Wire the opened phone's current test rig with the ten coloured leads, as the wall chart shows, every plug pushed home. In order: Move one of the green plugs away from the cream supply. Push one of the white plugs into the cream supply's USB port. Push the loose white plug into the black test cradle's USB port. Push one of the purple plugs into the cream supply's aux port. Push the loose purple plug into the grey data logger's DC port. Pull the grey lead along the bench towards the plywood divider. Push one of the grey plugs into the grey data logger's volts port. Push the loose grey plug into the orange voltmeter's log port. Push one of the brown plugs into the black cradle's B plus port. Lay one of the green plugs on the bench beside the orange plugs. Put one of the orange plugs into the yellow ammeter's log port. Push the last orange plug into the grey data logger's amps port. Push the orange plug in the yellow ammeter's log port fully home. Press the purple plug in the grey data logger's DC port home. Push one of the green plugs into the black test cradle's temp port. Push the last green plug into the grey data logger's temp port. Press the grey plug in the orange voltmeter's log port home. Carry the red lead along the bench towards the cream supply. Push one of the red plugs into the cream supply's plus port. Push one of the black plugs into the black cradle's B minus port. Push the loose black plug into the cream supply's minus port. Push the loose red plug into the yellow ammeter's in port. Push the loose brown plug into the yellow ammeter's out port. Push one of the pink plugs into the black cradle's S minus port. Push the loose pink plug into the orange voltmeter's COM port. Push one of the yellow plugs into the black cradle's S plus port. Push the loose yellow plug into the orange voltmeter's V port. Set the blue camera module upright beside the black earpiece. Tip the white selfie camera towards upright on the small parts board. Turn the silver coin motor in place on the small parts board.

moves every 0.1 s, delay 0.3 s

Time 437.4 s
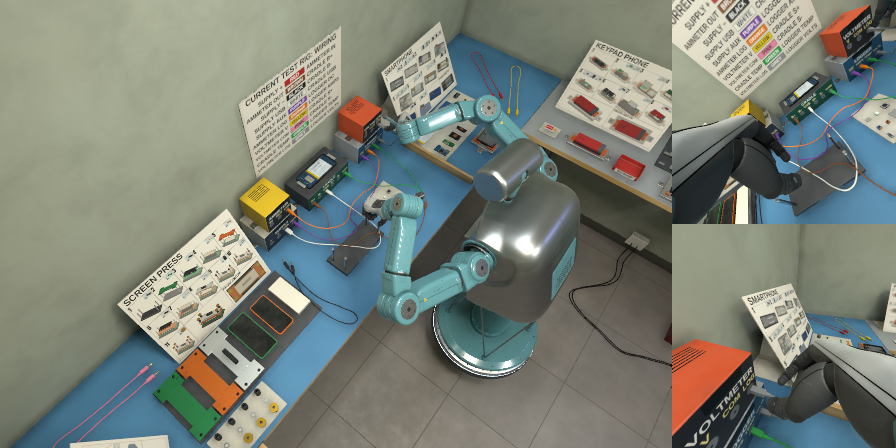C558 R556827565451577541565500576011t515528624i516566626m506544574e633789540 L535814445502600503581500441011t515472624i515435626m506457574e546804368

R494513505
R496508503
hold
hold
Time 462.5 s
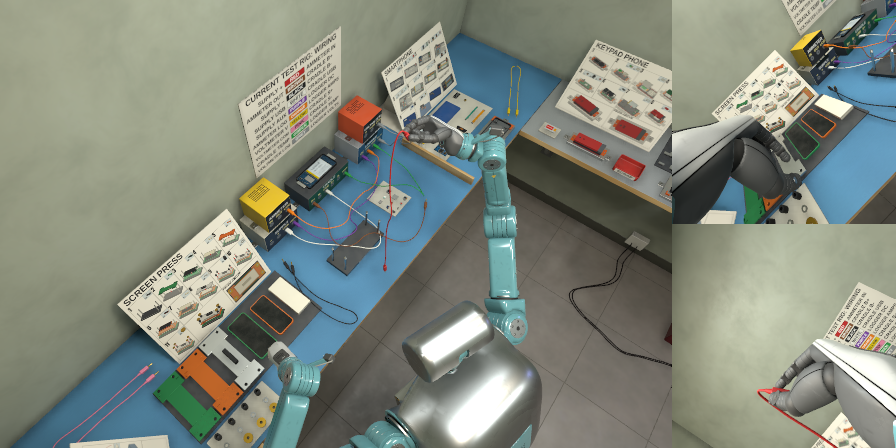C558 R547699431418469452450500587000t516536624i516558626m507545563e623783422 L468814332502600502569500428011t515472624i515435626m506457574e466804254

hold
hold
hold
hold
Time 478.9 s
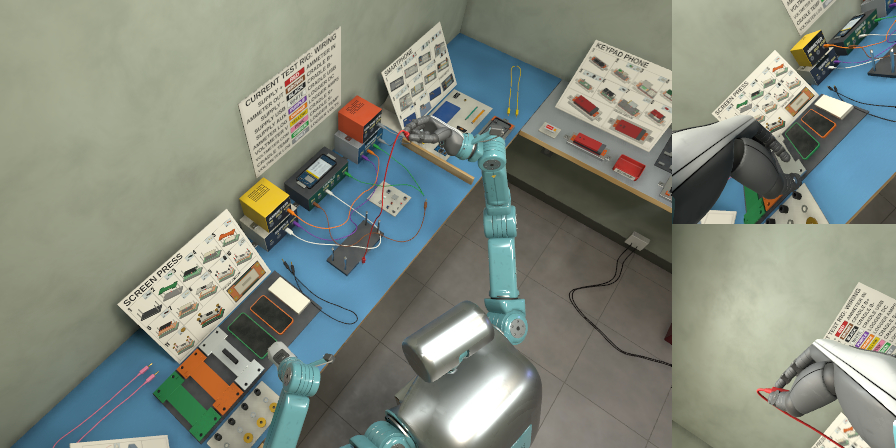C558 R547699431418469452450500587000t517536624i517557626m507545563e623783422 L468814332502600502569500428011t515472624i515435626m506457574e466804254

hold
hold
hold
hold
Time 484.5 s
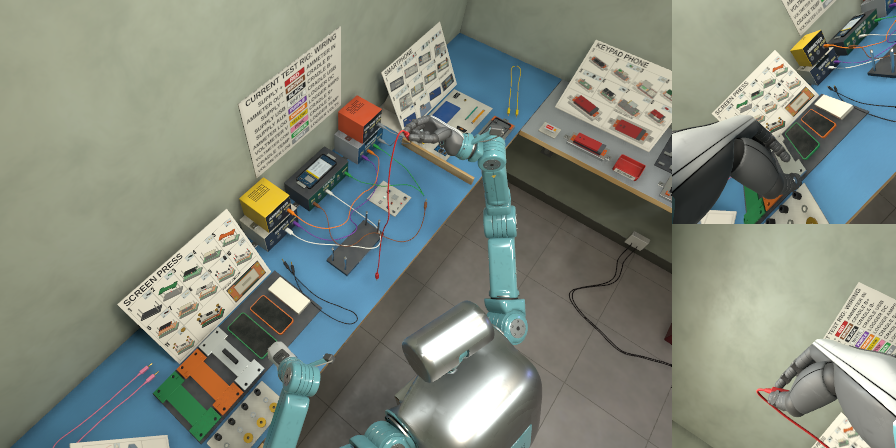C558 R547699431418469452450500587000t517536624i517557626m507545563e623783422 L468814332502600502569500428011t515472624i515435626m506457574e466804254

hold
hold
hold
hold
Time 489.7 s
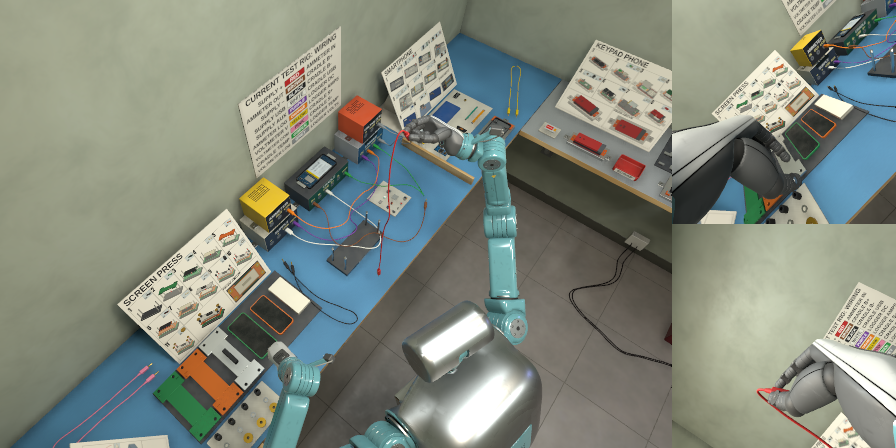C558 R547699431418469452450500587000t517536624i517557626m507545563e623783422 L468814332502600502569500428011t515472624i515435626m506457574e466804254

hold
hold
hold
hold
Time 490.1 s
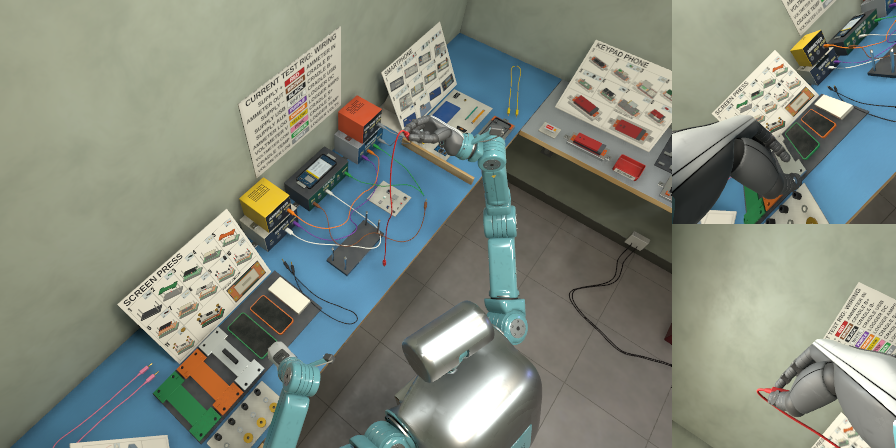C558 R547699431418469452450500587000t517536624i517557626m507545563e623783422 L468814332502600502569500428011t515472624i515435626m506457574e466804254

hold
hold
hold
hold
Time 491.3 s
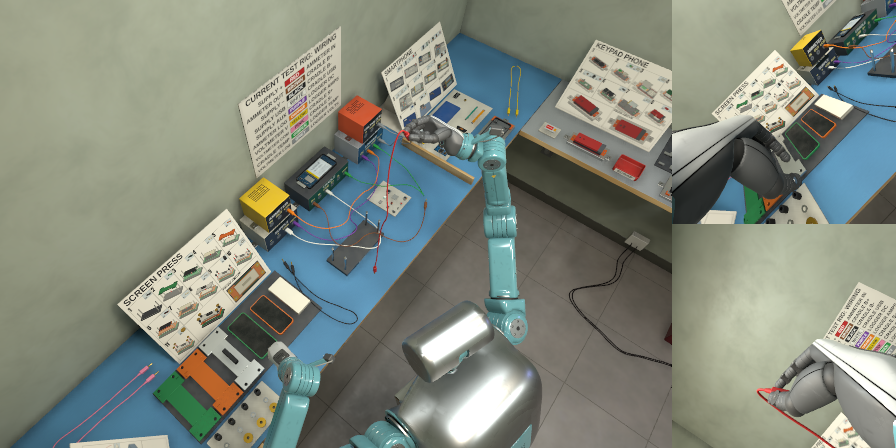C558 R547699431418469452450500587000t517536624i517557626m507545563e623783422 L468814332502600502569500428011t515472624i515435626m506457574e466804254

hold
hold
hold
hold
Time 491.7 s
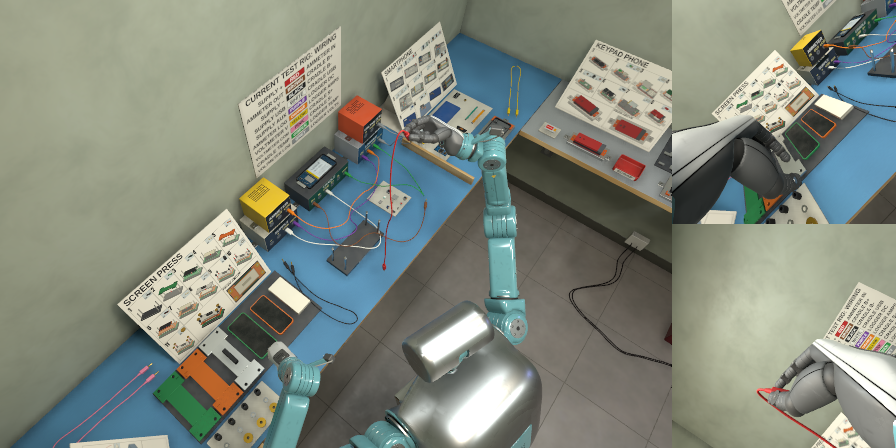C558 R547699431418469452450500587000t517536624i517557626m507545563e623783422 L468814332502600502569500428011t515472624i515435626m506457574e466804254

hold
hold
hold
hold
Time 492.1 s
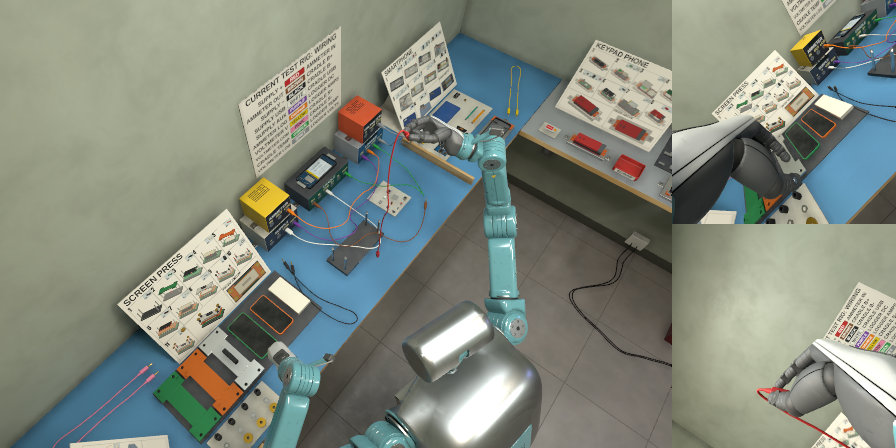C558 R547699431418469452450500587000t517536624i517557626m507545563e623783422 L468814332502600502569500428011t515472624i515435626m506457574e466804254

hold
hold
hold
hold
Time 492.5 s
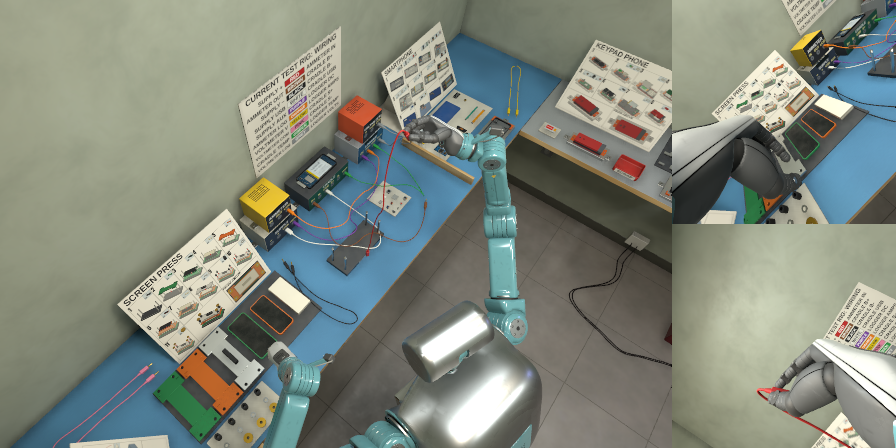C558 R547699431418469452450500587000t517536624i517557626m507545563e623783422 L468814332502600502569500428011t515472624i515435626m506457574e466804254

hold
hold
hold
hold
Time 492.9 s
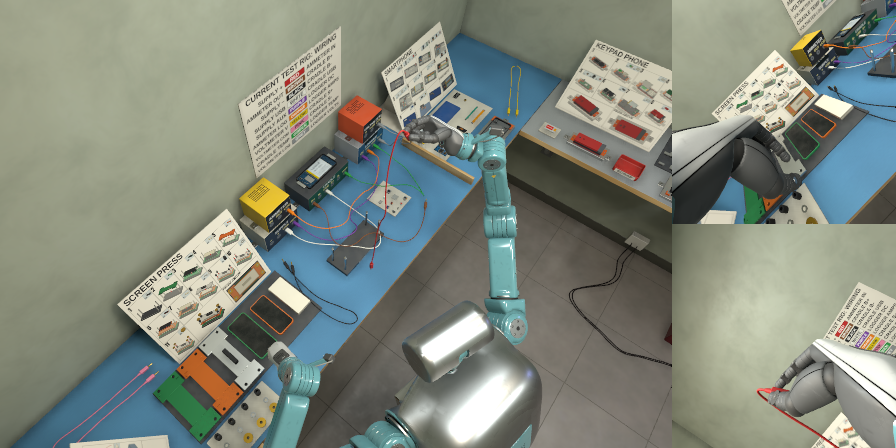C558 R547699431418469452450500587000t517536624i517557626m507545563e623783422 L468814332502600502569500428011t515472624i515435626m506457574e466804254

hold
hold
hold
hold
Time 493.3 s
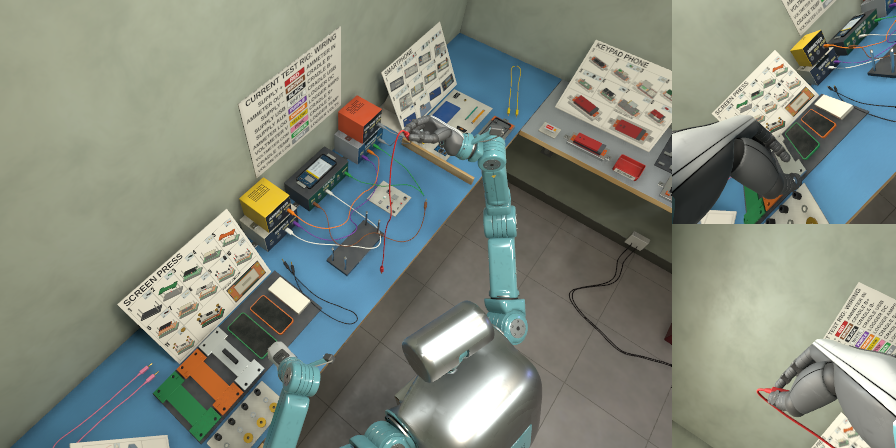C558 R547699431418469452450500587000t517536624i517557626m507545563e623783422 L468814332502600502569500428011t515472624i515435626m506457574e466804254

hold
hold
hold
hold
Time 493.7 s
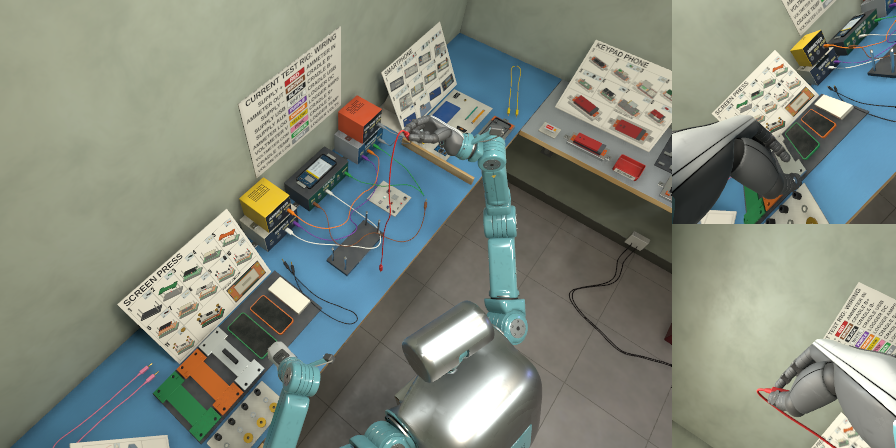C558 R547699431418469452450500587000t517536624i517557626m507545563e623783422 L468814332502600502569500428011t515472624i515435626m506457574e466804254

hold
hold
hold
hold
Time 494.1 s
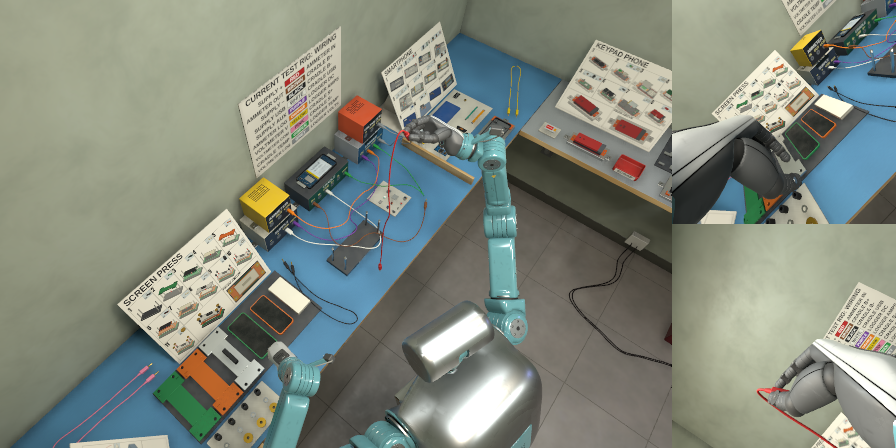C558 R547699431418469452450500587000t517536624i517557626m507545563e623783422 L468814332502600502569500428011t515472624i515435626m506457574e466804254

hold
hold
hold
hold
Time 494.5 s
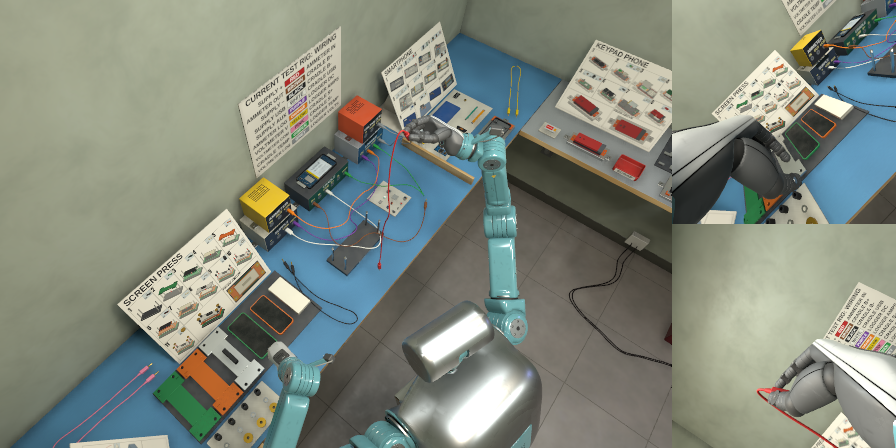C558 R547699431418469452450500587000t517536624i517557626m507545563e623783422 L468814332502600502569500428011t515472624i515435626m506457574e466804254

hold
hold
hold
hold
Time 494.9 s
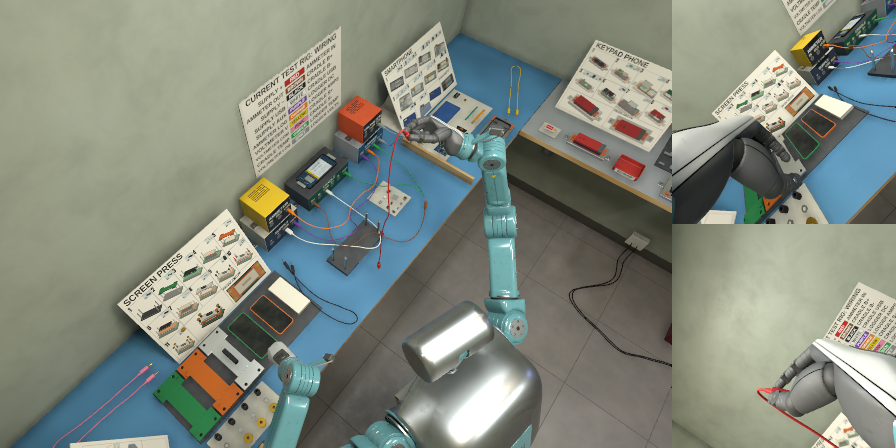C558 R547699431418469452450500587000t517536624i517557626m507545563e623783422 L468814332502600502569500428011t515472624i515435626m506457574e466804254

hold
hold
hold
hold
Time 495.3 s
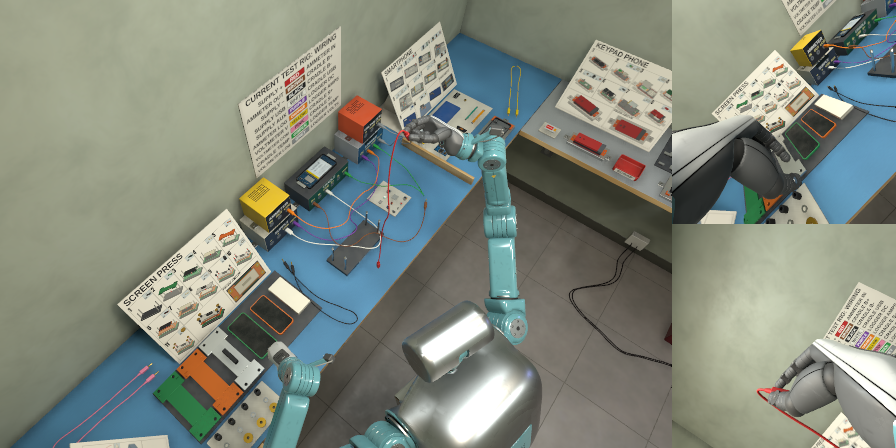C558 R547699431418469452450500587000t517536624i517557626m507545563e623783422 L468814332502600502569500428011t515472624i515435626m506457574e466804254

hold
hold
hold
hold
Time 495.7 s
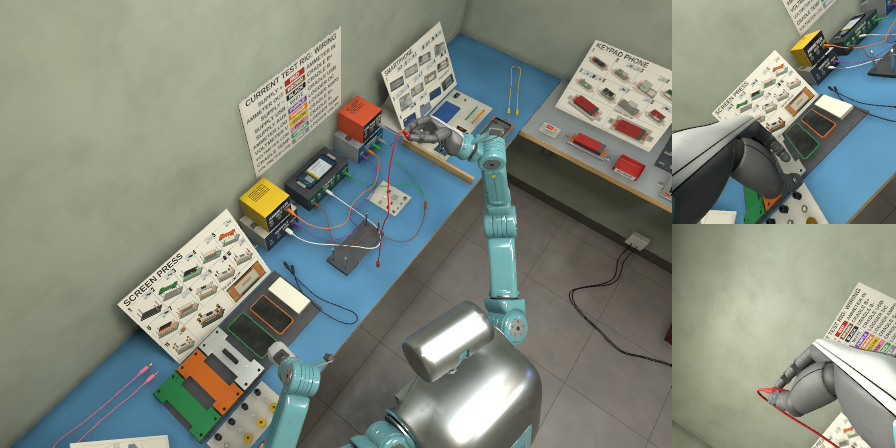C558 R547699431418469452450500587000t517536624i517557626m507545563e623783422 L468814332502600502569500428011t515472624i515435626m506457574e466804254

Rt502508497i500492497
hold
hold
hold
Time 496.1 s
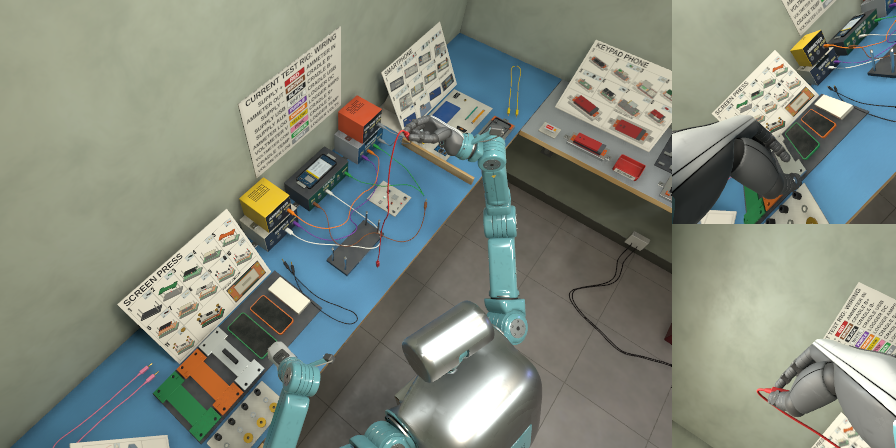C558 R547699431418469452450500587000t517536624i516557625m507545563e623783422 L468814332502600502569500428011t515472624i515435626m506457574e466804254

hold
hold
hold
hold
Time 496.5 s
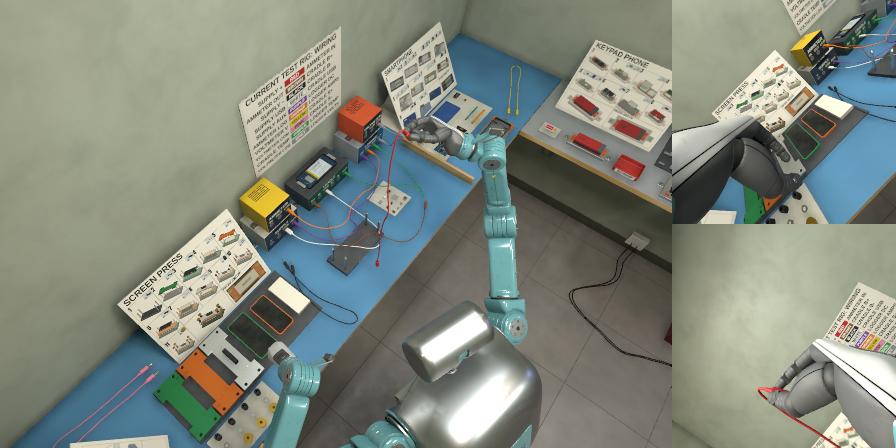C558 R547699431418469452450500587000t518536624i516557625m507545563e623783422 L468814332502600502569500428011t515472624i515435626m506457574e466804254

hold
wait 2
Rt500508498
hold
hold
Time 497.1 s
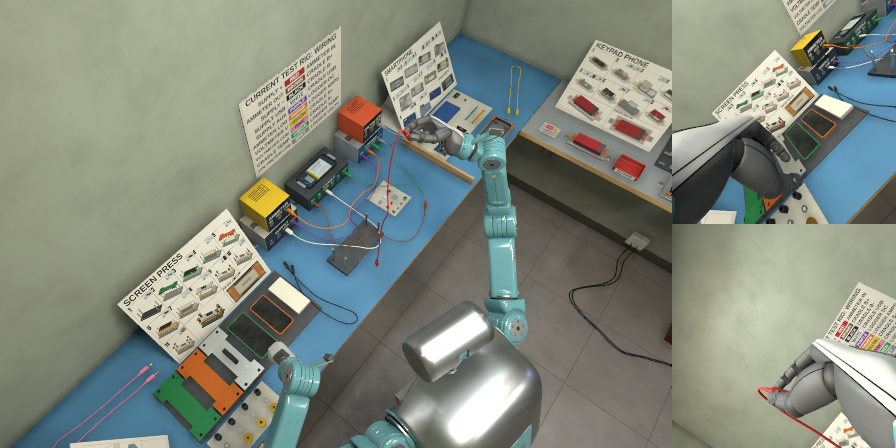C558 R547699431418469452450500587000t518536624i516557625m507545563e623783422 L468814332502600502569500428011t515472624i515435626m506457574e466804254

hold
hold
hold
hold
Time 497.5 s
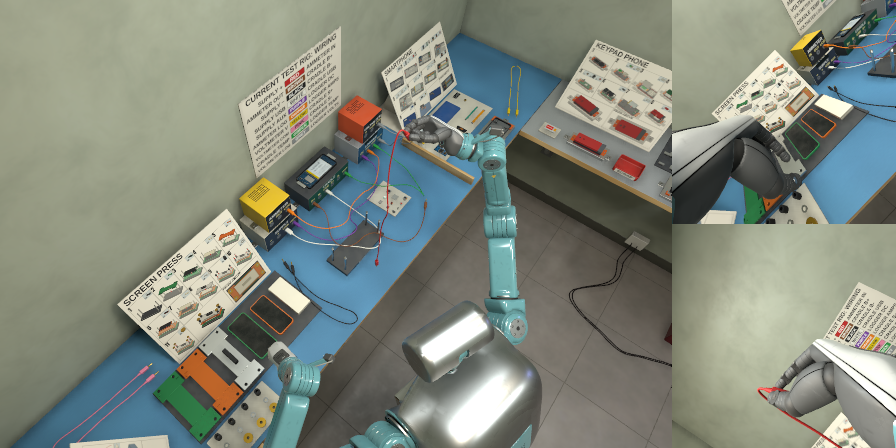C558 R547699431418469452450500587000t518536624i516557625m507545563e623783422 L468814332502600502569500428011t515472624i515435626m506457574e466804254

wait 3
R498500499
R496500498t499508498
R494501496
R492502495499499501500
R489502494
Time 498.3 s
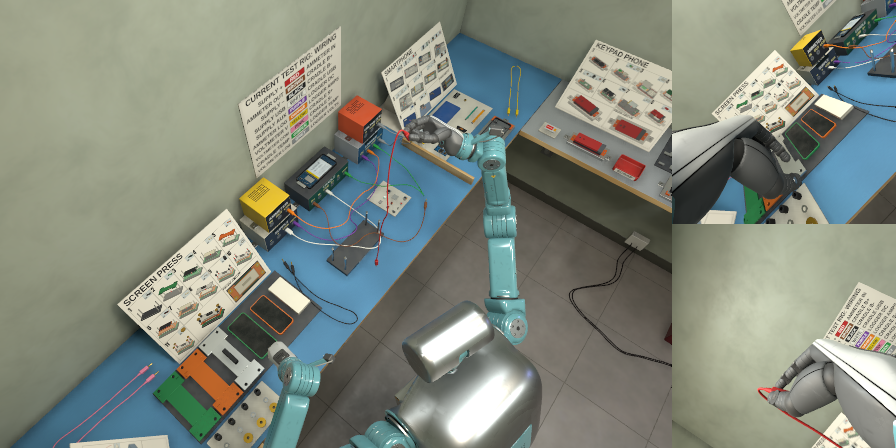C558 R547699430418469452450500587000t517536624i516557625m507545563e622783422 L468814332502600502569500428011t515472624i515435626m506457574e466804254

R486502493499499501500
R483502492499500502500
R480504492
R477505493499502501500
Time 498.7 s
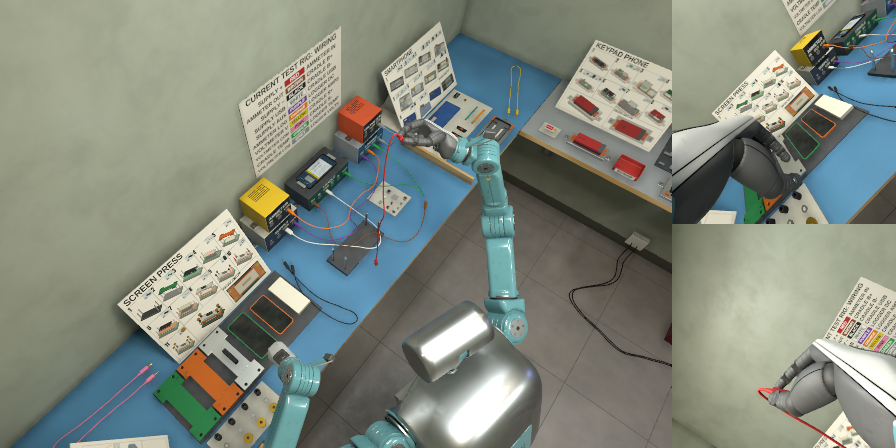C558 R542699428418468452449501586000t516536624i516557625m507545563e620783423 L468814332502600502569500428011t515472624i515435626m506457574e466804254

R475505495499503501500
R473506496500504502500
R470507498500505502500
R468508499499506501500
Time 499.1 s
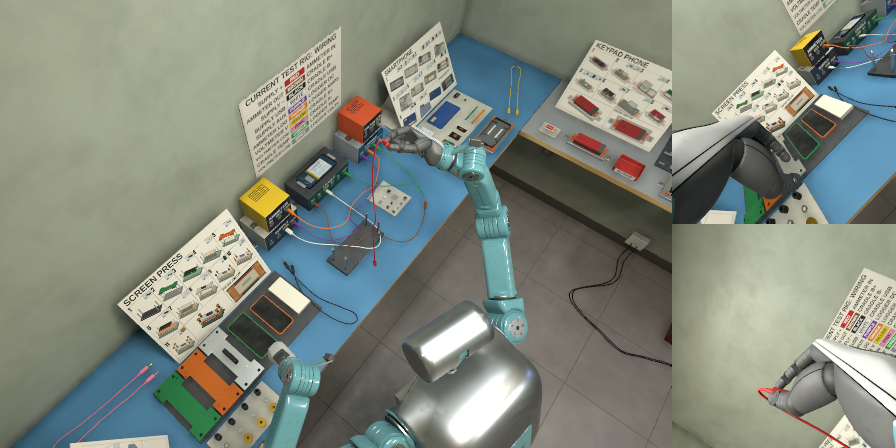C558 R531701425418465455452500588000t516536624i516557625m507545563e616783422 L468814332502600502569500428011t515472624i515435626m506457574e466803254

R467508500499507501500
R468508501499508501500
R468509501499508501500
R468508501499508501500
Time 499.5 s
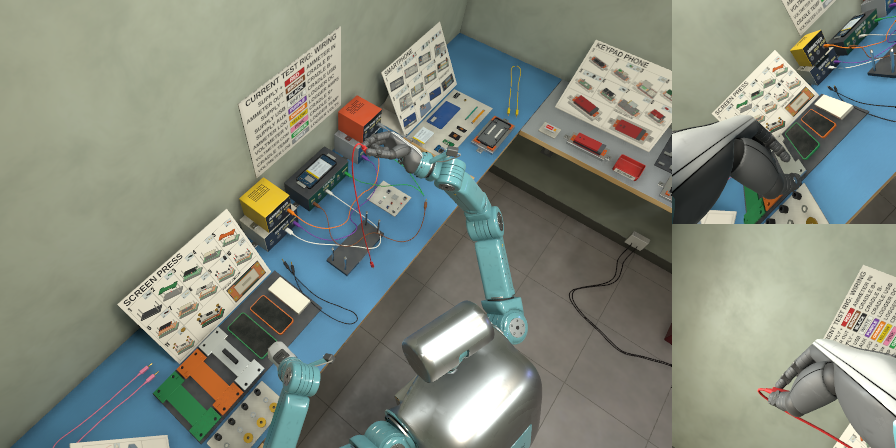C558 R520704425415464461459500591000t516536624i516557625m507545563e610783421 L468814332502600502569500428011t515472624i515435626m506457574e466803254

R470508503500508501500
R472507504500508501500
R475507506500508500500
R477507506500509500500
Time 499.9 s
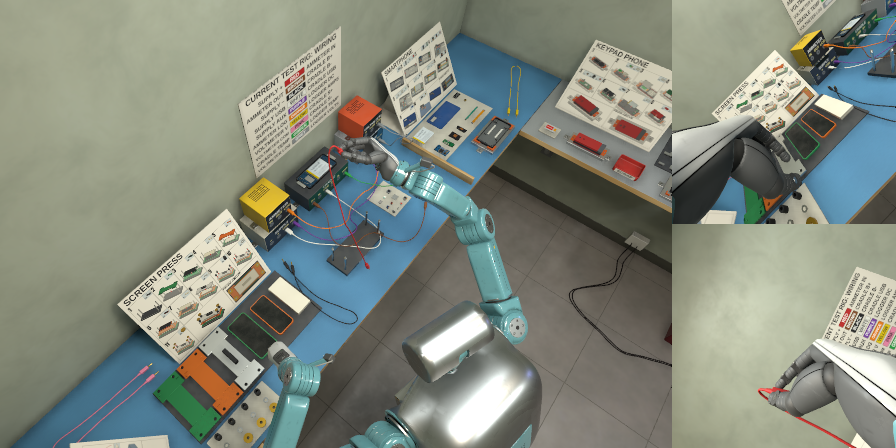C558 R506707426412462471469500595000t516536624i516557625m507545563e601782418 L468814332502600502569500428011t515472624i515435626m506457574e466803254

R480506507499509500500
R483506508499508500500
R487505509500507500500
R489504508500506500500
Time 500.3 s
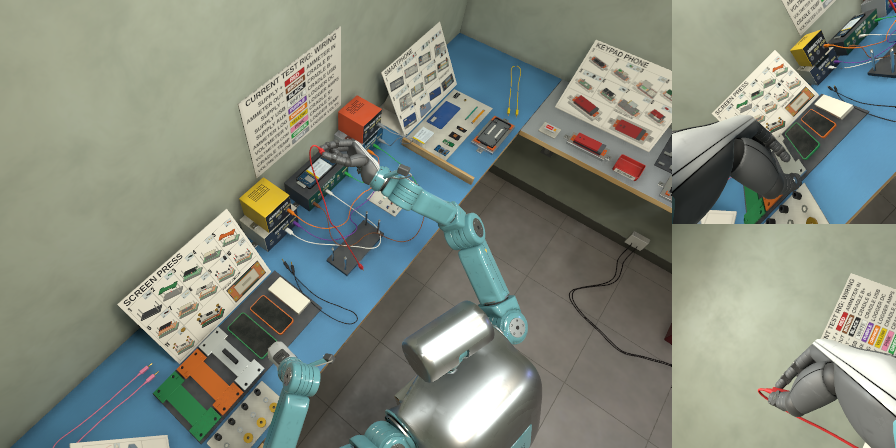C558 R496710429409462482481500598000t516536624i516557625m507545563e593782413 L468814332502600502569500428011t515472624i515435626m506457574e466803254

R491503505500505500500
R494502503500504500500
R497501503
R498501502
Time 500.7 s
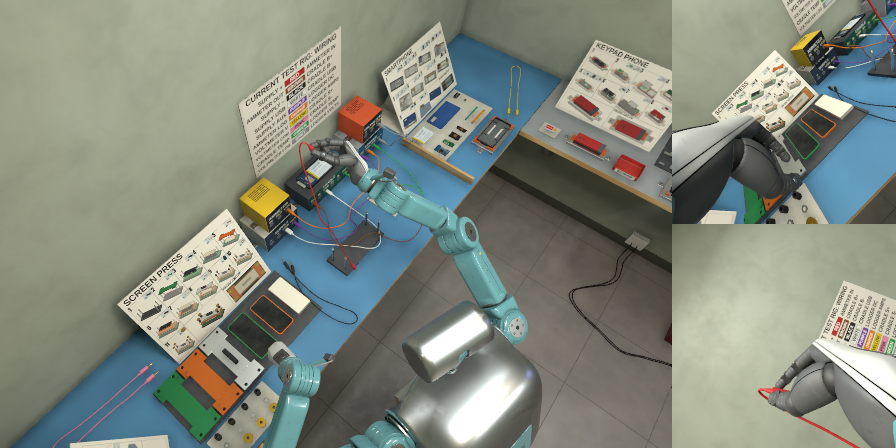C558 R491712432408462490490500599000t516536624i516557625m507545563e589782410 L468814332502600502569500428011t515472624i515435626m506457574e466803254

hold
hold
hold
hold
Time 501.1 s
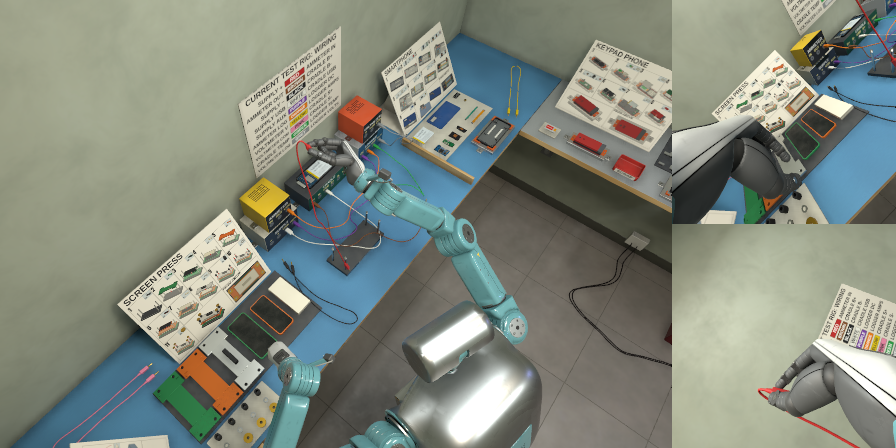C558 R490712433408462492492500600000t516536624i516557625m507545563e587782409 L468814332502600502569500428011t515472624i515435626m506457574e466803254

hold
R501500501
hold
hold
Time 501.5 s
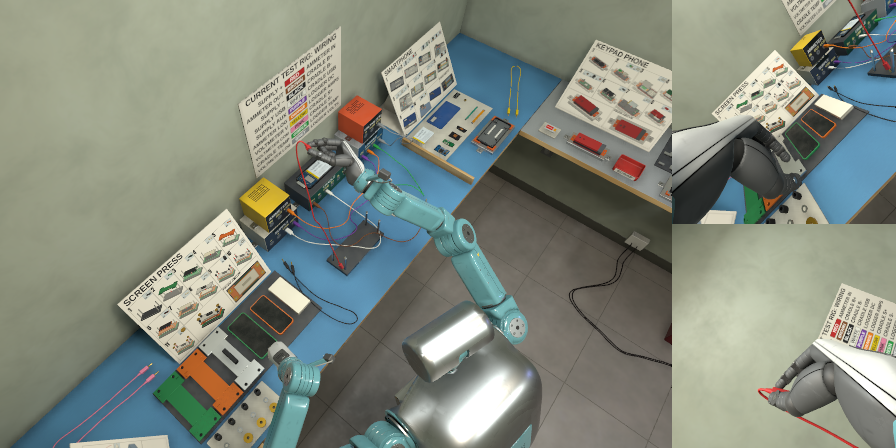C558 R490713433408462492492500600000t516536624i516557625m507545563e587782409 L468814332502600502569500428011t515472624i515435626m506457574e466804254

hold
hold
R502503499500497499500
R504507498500493499500
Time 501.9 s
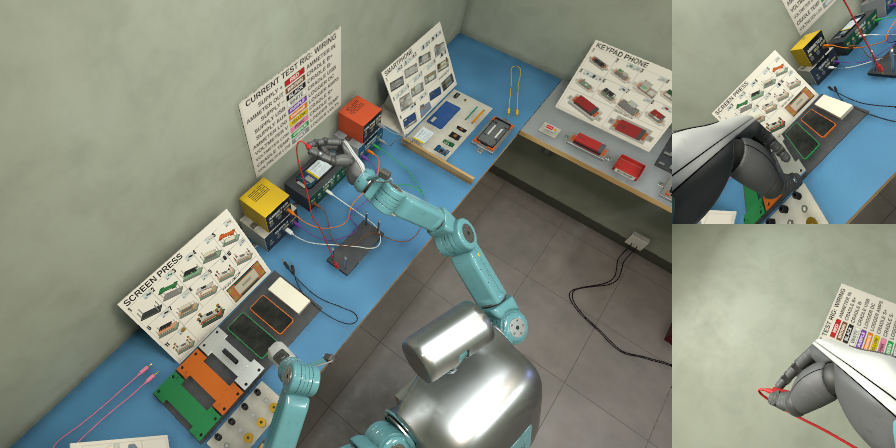C558 R490713434408462492492500600000t516536624i516557625m507545563e588782409 L468814332502600502569500428011t515472624i515435626m506457574e466804254

R507512497500488498500
R509516495501484497500
R513518491502483495500t500510497i501492497
R516519487504483493500t501512496i502490496
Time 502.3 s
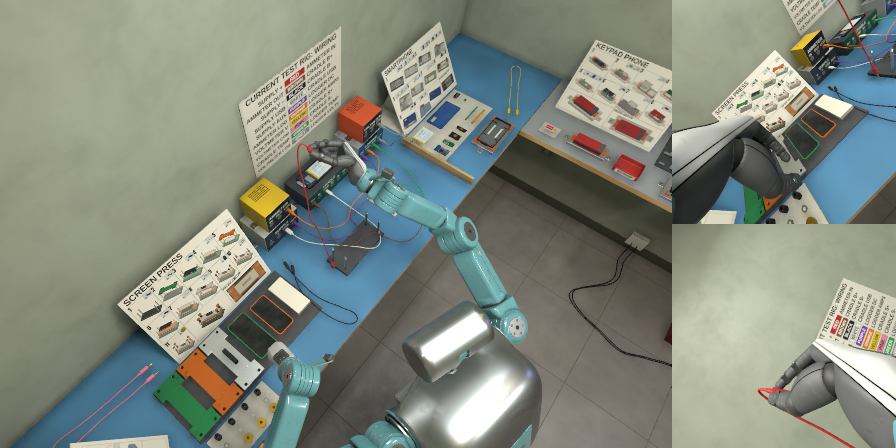C558 R492716432409464481479500598000t516536624i516557625m507545563e591784414 L468814332502600502569500428011t515472624i515435626m506457574e466804254

R519520483505485490500t501513496i502488496
R520521481506487488500t501515495i502486495
R521522480507488487500t501516494i502484494
R521523480508487487500t501517493i503482493
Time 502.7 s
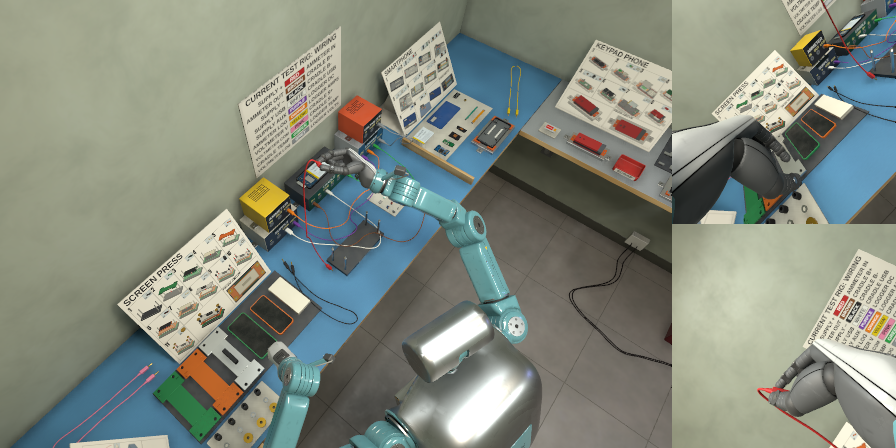C558 R498724427412474461460499592000t516536624i516557625m507545563e601789422 L468814332502600502569500428011t515472624i515435626m506457574e466804254

R522526481509487486500
R522530482510487486500
R522534484512487485500
R521539486513487485500
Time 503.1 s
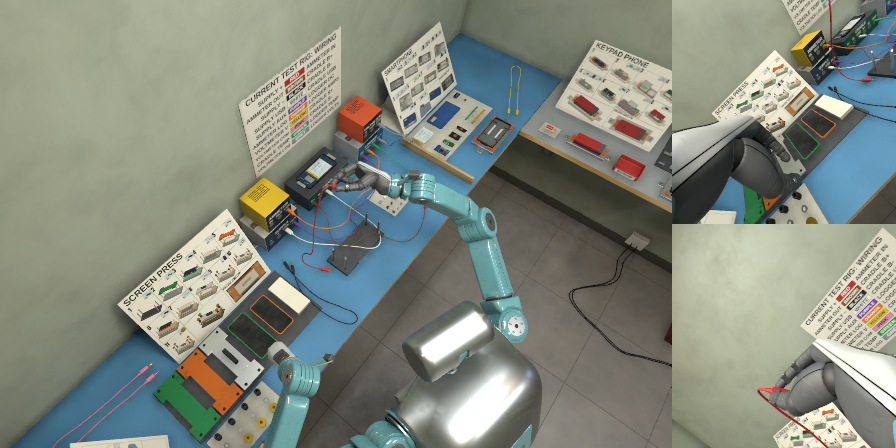C558 R507735418417495445445499583000t516537624i516557625m507545563e610792426 L468814332502600502569500428011t515472624i515435626m506457574e466804254

R522541490513487486500
R523542494513489486500
R523542501512492487500
R523541507511494488500
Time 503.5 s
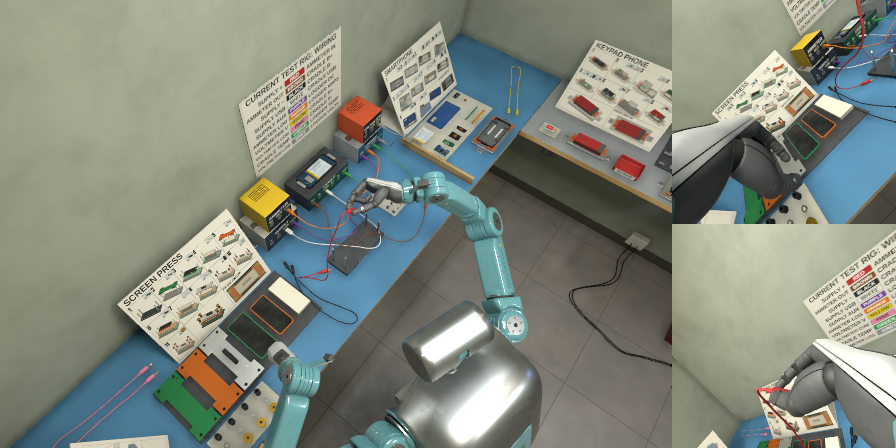C558 R517752411430522432430498572000t516537624i516557625m507545563e616797429 L468814332502600502569500428011t515472624i515435626m506457574e466804254

R524541513510496490500
R524540517510498491500
R524539519510500492500e526514503
R523539519509500492500e527512501
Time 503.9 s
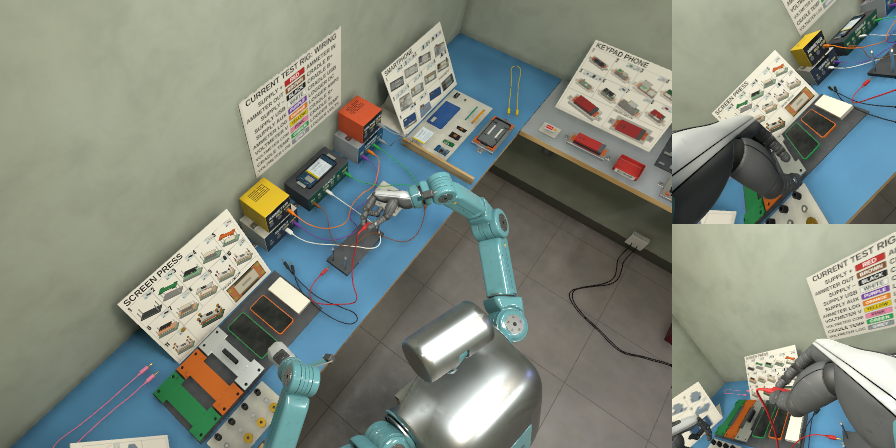C558 R527770413442544432424500565000t516537624i516557625m507545563e624804432 L468814332502600502569500428011t515472624i515435626m506457574e466804254

R523539520508500492500t502514495i503485494
R522538522508500493500t502516494i503483493
R521539524507500494500t502514495i503485494
R520539525506500495500t501509498i502490497
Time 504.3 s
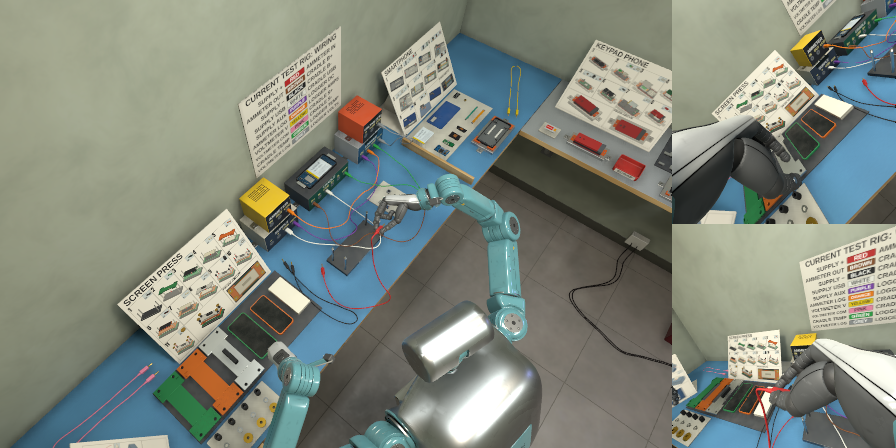C558 R539790423448560439424500565000t516537624i516557625m507545563e636810433 L468814332502600502569500428011t515472624i515435626m506457574e466803254

R520538527504500496500t500507498i501492497
R520537528504500496500t501508497i501491497
R519537529504500496500t501508497i501492497
R519537528504500496500t501510497i501490497
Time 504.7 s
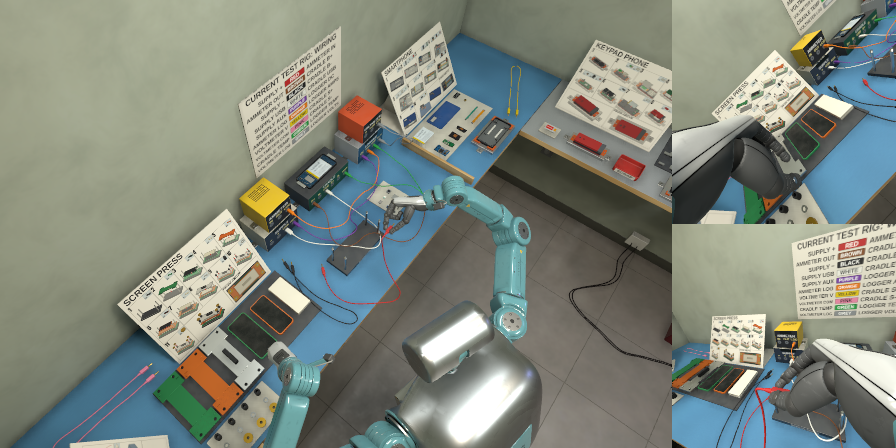C558 R547804432452567444424500565000t516536624i517557626m507545563e645817432 L468814332502600502569500428011t515472624i515435626m506457574e466803254

R518538528504500497500t501512496i502488496
R518537528504500497500t501514495i502487495
R517536528503501497500t502515495i503485494e514506494
R515536527502503497500t502517494i503483493
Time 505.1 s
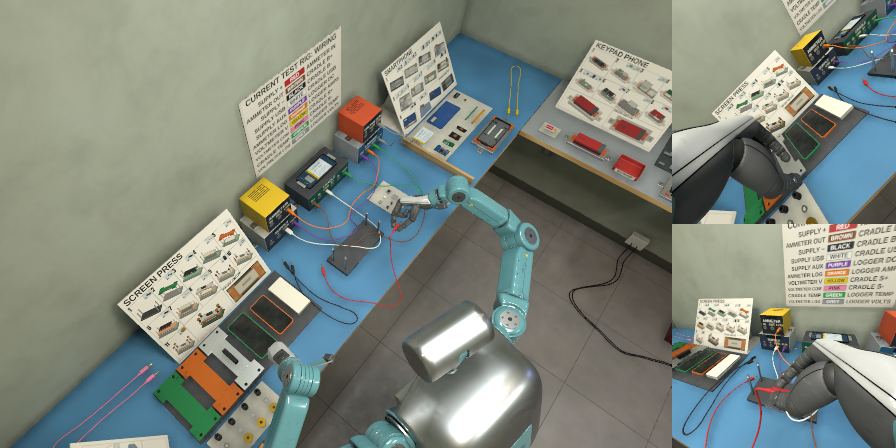C558 R556822446456573448424500565000t516536624i516557625m507545563e653823429 L468814332502600502569500428011t515472624i515435626m506457574e466803254

R514535527502505498500i503483493
R512534526502506499500
R511533525501506500500t501512496i501488496
R510533525500507500500t501507498i501492498
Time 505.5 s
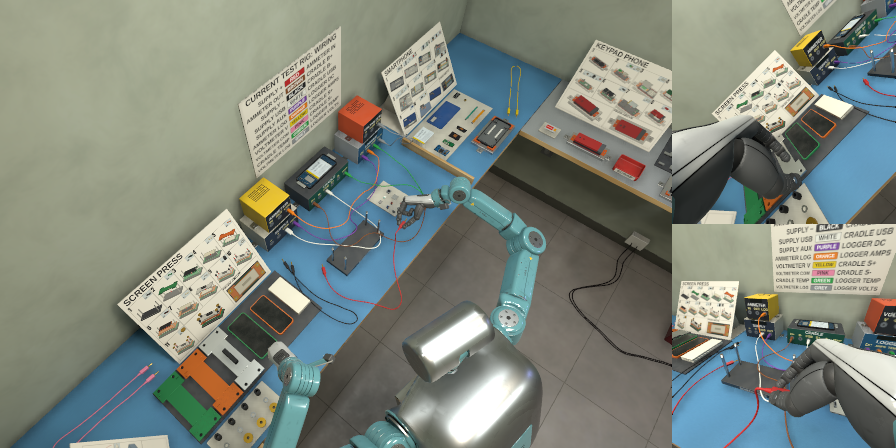C558 R563838458456576453427500568000t516537624i516557625m507545563e658826427 L468814332502600502569500428011t515472624i515435626m506457574e466803254

R510532525500508500500
R509532524500507500500
R508529520500506500500
R506526516500505500500t501509497i501491496
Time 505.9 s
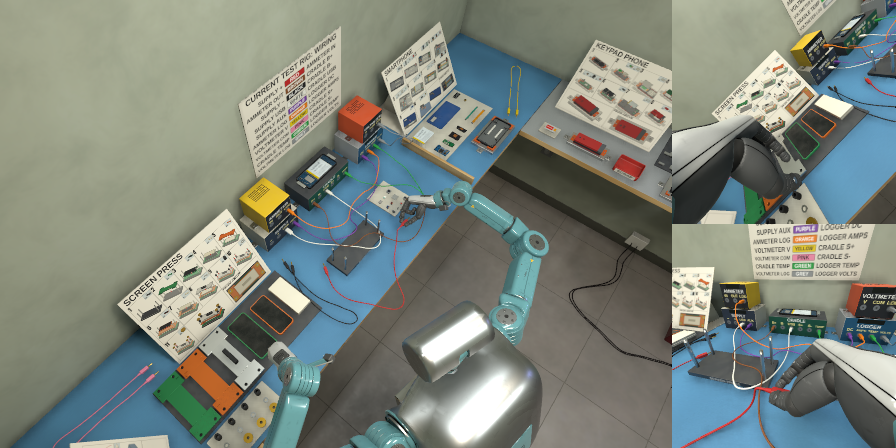C558 R566850467452576457433500574000t516536624i516558626m507545563e661830426 L468814332502600502569500428011t515472624i515435626m506457574e466803254

R504521510
R501517505501502499500t501508498i501492497
R500514501
R500512500
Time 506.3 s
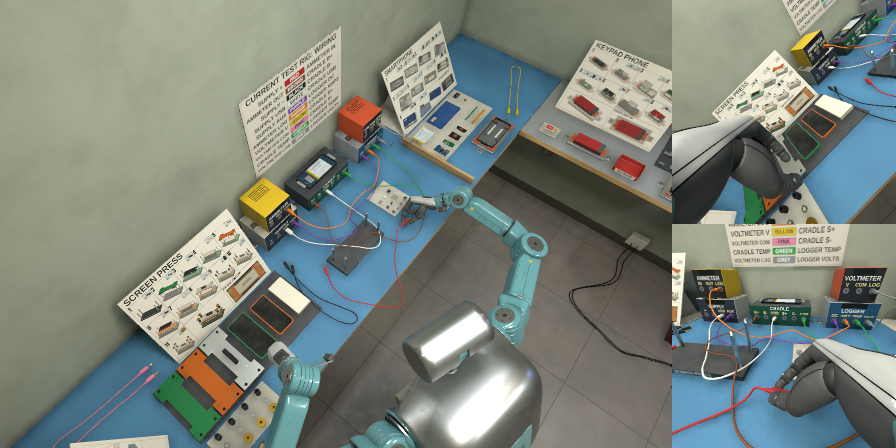C558 R569861474449576460438500579000t516536624i516557625m507545563e661833425 L468814332502600502569500428011t515472624i515435626m506457574e466803254

hold
R500502500
hold
hold
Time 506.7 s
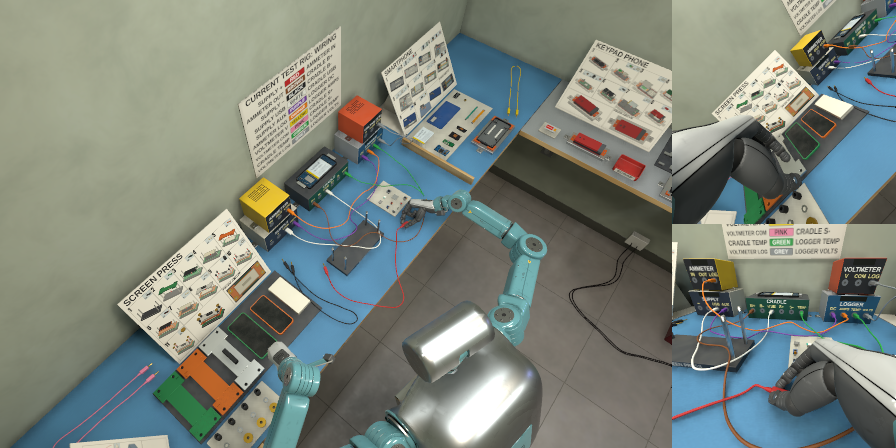C558 R569866475449577461439500579000t517536624i516558625m507545563e661834425 L468814332502600502569500428011t515472624i515435626m506457574e466803254

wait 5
Rt500506498i501494498
Rt500502499i500498499
Rt500499500i500501500
Rt500499500i500501500
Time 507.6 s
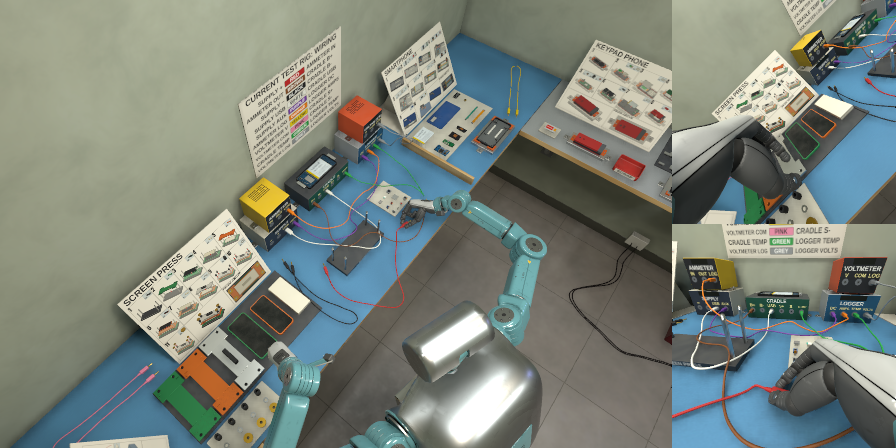C558 R569866475449577461439500579000t517536624i516558625m507545563e661834425 L468814332502600502569500428011t515472624i515435626m506457574e466803254

Rt500498500i500502500
Rt500497500i500502500
Rt500494500i499506500m500500502
hold
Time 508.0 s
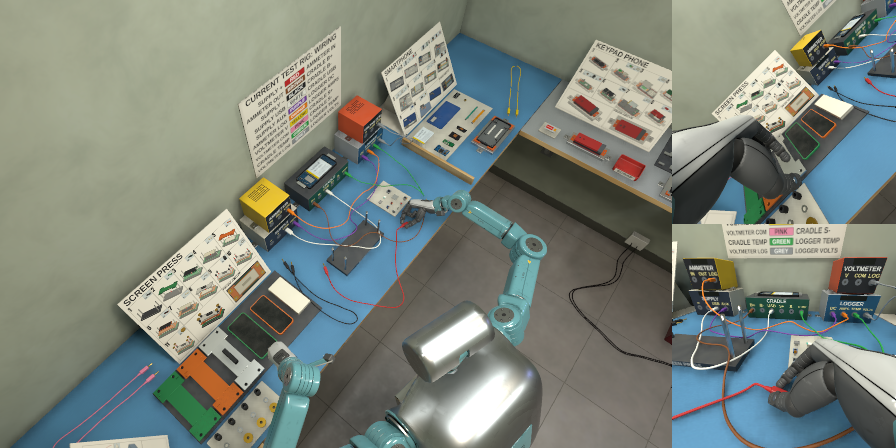C558 R569866475449577461439500579002t516535624i516559626m507545563e661834425 L468814332502600502569500428011t515472624i515435626m506457574e466803254

Rt499496500m500499507
Rm500497506
Rm499499507
Rm499500505
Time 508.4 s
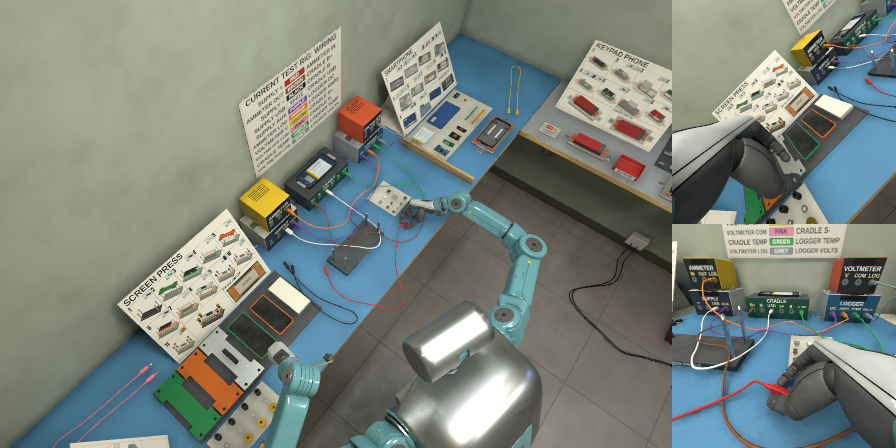C558 R569866475449577461439500579010t516530624i515565626m507545564e661834425 L468814332502600502569500428011t515472624i515435626m506457574e466803254

R500499500
R500492499m500500502
R499483498500502500500
R499476492500507499500m500500501
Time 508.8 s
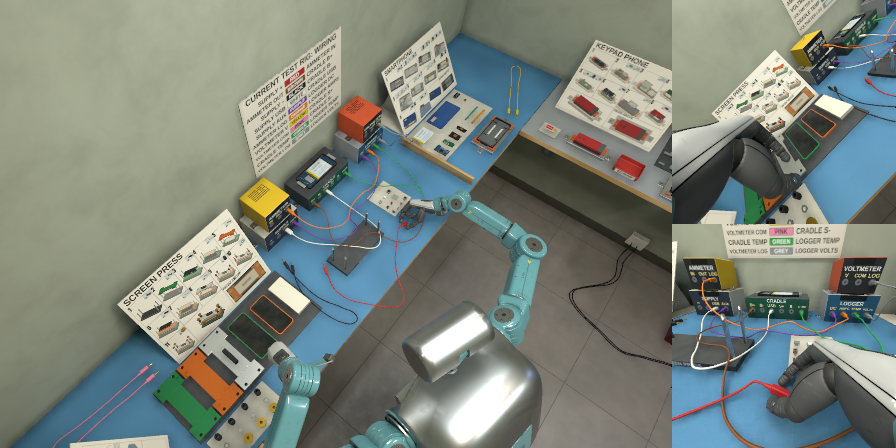C558 R569866475449577461439500579011t516529624i515566626m506543572e661834425 L468814332502600502569500428011t515472624i515435626m506457574e466803254

R498473486501513498500
R497474479502519496500
R496478473502523495500
R495482469501527496500
